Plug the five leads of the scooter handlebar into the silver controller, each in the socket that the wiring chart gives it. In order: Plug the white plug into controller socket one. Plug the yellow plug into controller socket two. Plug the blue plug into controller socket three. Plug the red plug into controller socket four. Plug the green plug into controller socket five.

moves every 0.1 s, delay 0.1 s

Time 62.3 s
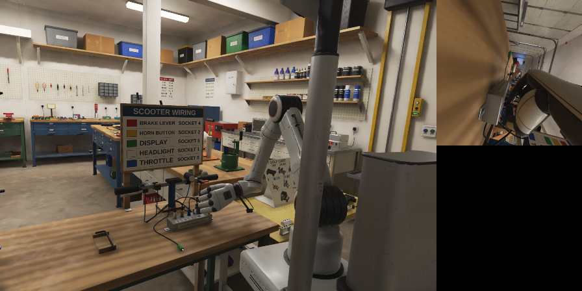C509 R483619522414543527466490407000t522553654i526580657m509564589r486561580l468559572e564503484

R501506498
hold
Rt505519489
hold
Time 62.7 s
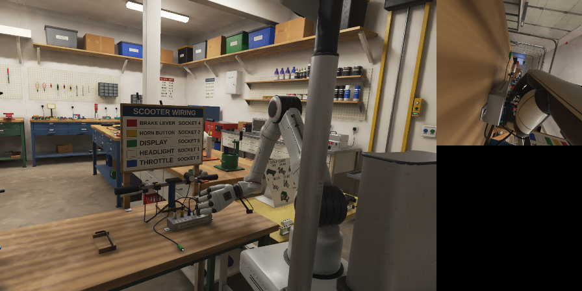C509 R483620522414543527466490407000t522553654i526580657m509564589r486561580l468559572e564503485

hold
R501501498t505516492i503483490
R501498498t505512494i503486492
R501498498t504510495i502488494
R501497498t504509496i502490495
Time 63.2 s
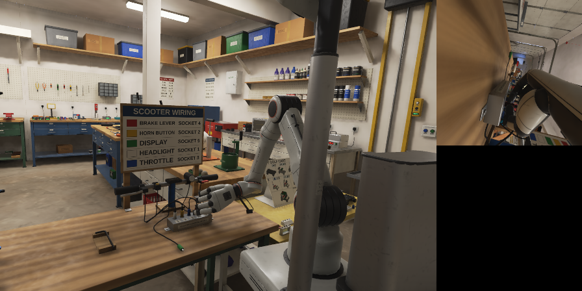C509 R483620522414544527466490407000t522553654i526580657m509564589r486561580l468559572e564503485

Rt504508496i502492495
Rt503507496i502493496
Ri501494496
Rt502507497
Rt501505498i500496498
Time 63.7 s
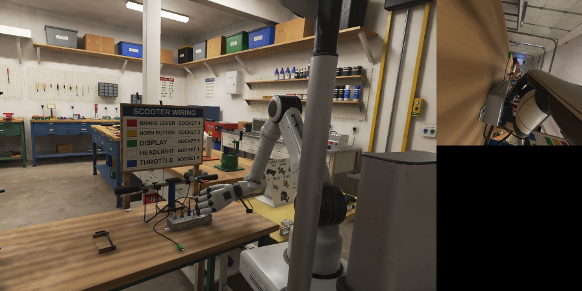C509 R483619522414544527466489407000t523552655i526579657m509564589r486561580l468559572e564503484

R501500499t501502499i501498499
Rt500499500i501500500
R501500499i500502500
R501500499t500498500
Rt500497500i499503500
